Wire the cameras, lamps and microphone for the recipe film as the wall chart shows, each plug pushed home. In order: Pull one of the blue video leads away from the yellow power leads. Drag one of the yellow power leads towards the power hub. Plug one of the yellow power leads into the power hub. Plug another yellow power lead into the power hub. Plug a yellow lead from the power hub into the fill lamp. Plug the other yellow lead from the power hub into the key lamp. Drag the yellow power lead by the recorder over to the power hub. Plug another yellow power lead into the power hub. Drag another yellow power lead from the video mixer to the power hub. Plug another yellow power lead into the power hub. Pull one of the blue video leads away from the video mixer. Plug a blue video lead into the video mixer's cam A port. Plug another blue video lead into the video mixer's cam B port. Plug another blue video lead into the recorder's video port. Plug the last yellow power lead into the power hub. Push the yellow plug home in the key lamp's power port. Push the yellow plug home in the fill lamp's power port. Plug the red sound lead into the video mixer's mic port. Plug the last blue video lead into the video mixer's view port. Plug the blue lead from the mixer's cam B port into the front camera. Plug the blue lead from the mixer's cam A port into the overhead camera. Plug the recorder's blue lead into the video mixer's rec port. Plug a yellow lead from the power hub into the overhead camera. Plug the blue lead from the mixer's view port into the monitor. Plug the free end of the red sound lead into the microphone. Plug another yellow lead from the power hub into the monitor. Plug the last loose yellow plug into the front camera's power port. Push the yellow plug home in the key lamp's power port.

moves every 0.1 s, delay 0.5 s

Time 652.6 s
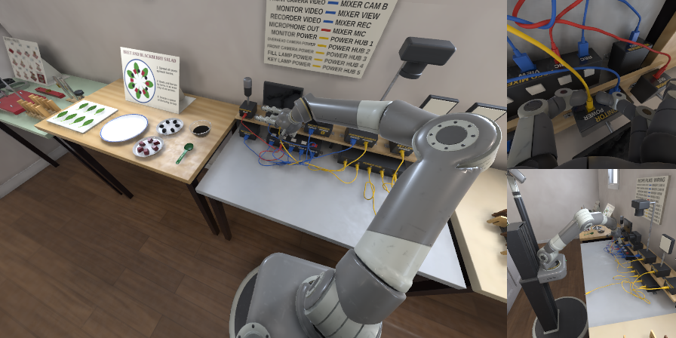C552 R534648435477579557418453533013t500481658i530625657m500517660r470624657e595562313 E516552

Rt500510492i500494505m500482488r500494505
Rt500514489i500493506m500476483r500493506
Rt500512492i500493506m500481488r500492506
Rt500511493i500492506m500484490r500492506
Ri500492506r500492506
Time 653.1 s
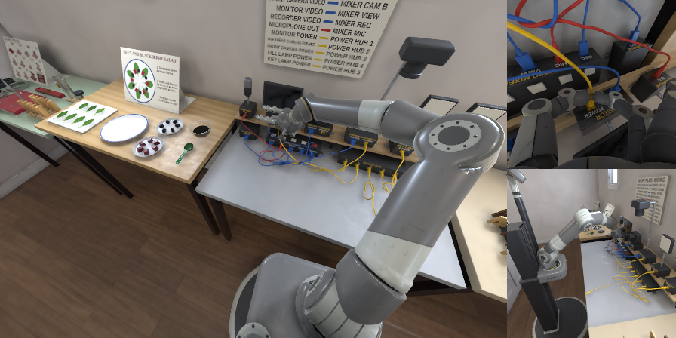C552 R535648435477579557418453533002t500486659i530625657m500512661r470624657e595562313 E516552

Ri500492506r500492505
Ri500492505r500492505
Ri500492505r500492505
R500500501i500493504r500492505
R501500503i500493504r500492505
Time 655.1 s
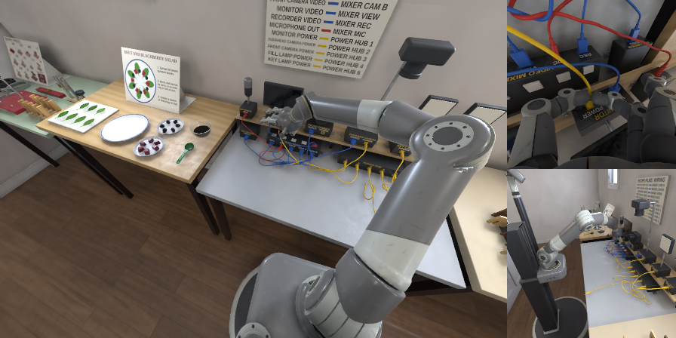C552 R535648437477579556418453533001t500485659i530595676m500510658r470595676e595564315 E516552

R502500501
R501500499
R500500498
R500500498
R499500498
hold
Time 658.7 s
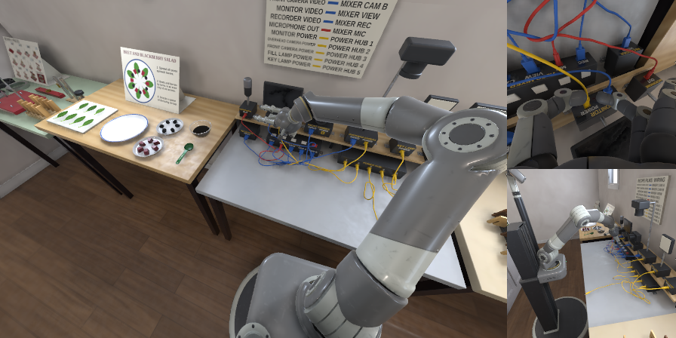C552 R532644428477579557418453533014t500480658i530623659m500518660r470625657e593556308 E516552

hold
R501494499i500502498m500499500
R502487498500501500500t500502499i500501499m500496498r500498502
R504480494500504499500t500499500i500502498m500499500r500500501
R507477488500507499500t500501500i500503497
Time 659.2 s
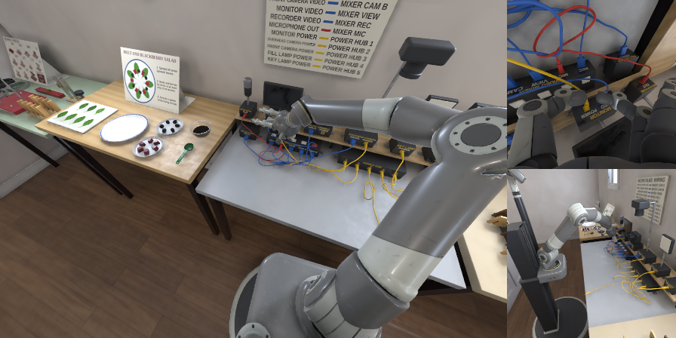C552 R530644424477579557418453533014t500480658i530623659m500518660r470625657e593554305 E516552

R512483480499511498500
R518492474499515498500i500504496e477472471
R522497467499519497500r500501499e471471467
R527499461499523496500e462470463
R529500456498526496500e454472462
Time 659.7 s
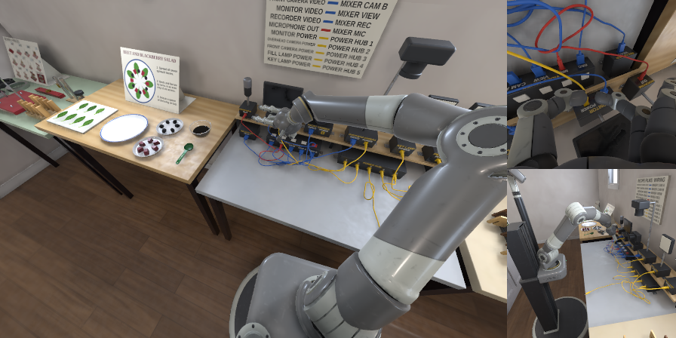C552 R531639422479579558419453535011t500481657i530622660m500515659r470624657e591551302 E516552

R532500453497528496500
R535500450496530495500
R539501445495533495500
R542500442494536496500
R543500441494536497500
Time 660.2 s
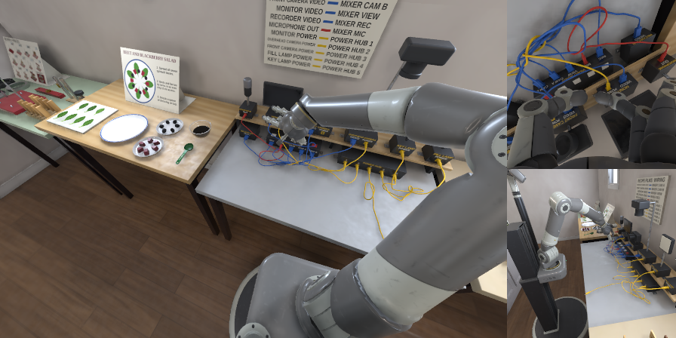C552 R542634407501580560432457559012t500481658i530622659m500516660r470623658e577535284 E516552

R543500441494536497500
R543499441493536497500
R544500442492536498500
R544500442492536499500
R544500442493536500500
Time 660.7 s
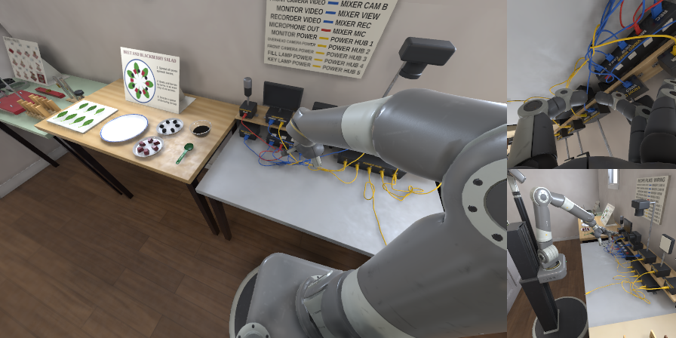C552 R563634377539582542476465590012t500481658i530622659m500516660r470623658e550526265 E516552

R545500441493536501500
R545500442493536502500
R545501444493535502500
R542503447494532502500
R538506452495529503500e541503504
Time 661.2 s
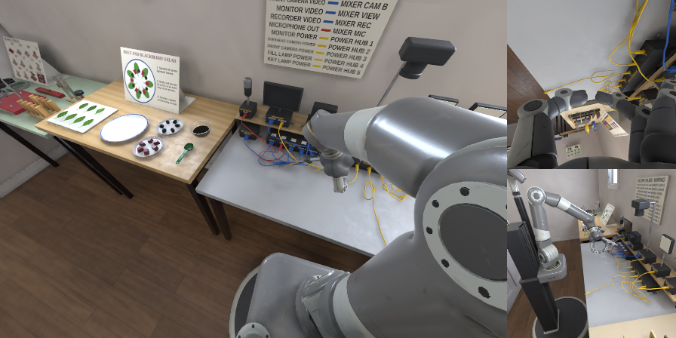C552 R588635344556583499538475589012t500481658i530622659m500516660r470623658e542525261 E516552

R532515459495525503500e549506504
R528531466496521503500e556511505
R521542476497515502500e555515506
R513546484498510501500e551517507
R507540490499505500500e539515507
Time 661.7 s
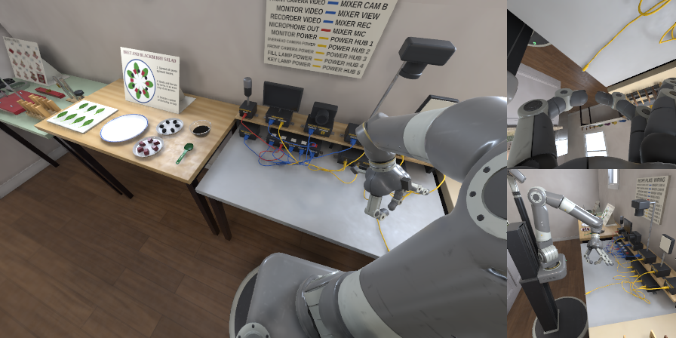C552 R611635312538582458586484548012t500481658i530622659m500516660r470623658e553526263 E516552

R503528496500502500500e525511505
R500515499
hold
R500501500
hold
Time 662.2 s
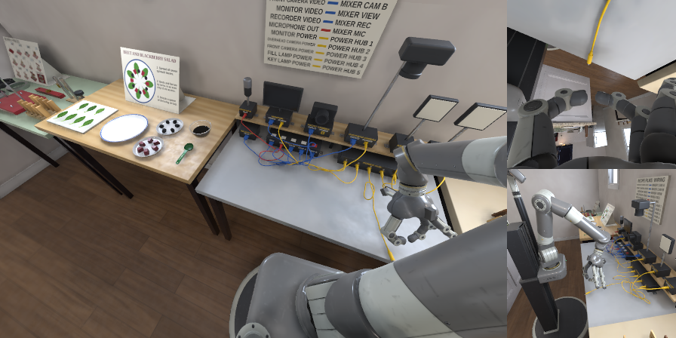C552 R624652295516581443598491515012t500481658i530622659m500516660r470623658e581532266 E516552

hold
R500502500
R501505500
R501512500
R501518500500501500500
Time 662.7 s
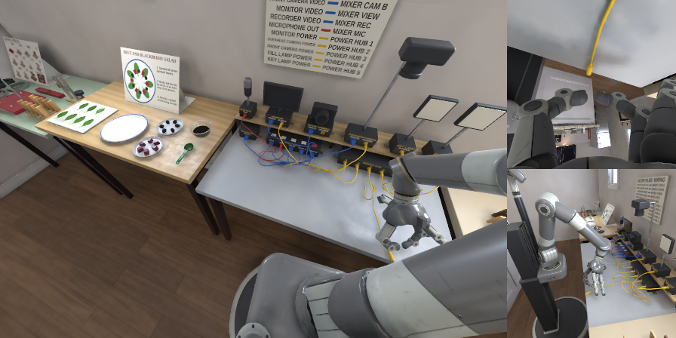C552 R625660294515581443599491513012t500481658i530622659m500516660r470623658e588535268 E516552

R500522500
R500523500
R500522500
R500519500e516511505
R500513500e512508502
R500507500
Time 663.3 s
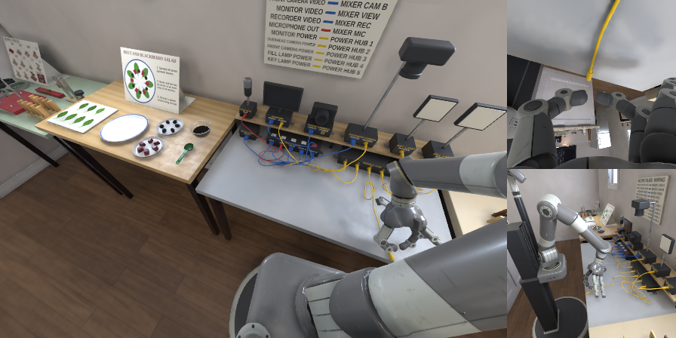C552 R626666294515581443599491512012t500481658i530622659m500516660r470623658e593538269 E516552

R500504500i500502498
Rt500503501m500496500
Rm500495500
Rt500503502m500495500
Rt500503502m500495500
